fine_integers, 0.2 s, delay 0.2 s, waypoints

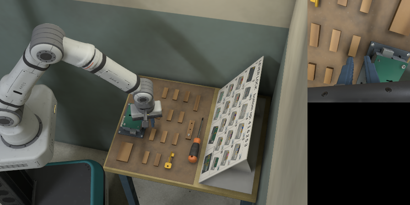R 556 -20 63, 0 0 -100, -100 -5 0, 20. Base. Camera 645 -918 1544, -4 56 -83, 100 -6 -8
55583,-2003,6330,22787,-21595,-57,1953,0,0,0

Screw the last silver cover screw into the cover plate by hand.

60923,-3318,6066,29817,-9824,-57,1953,39,0,2
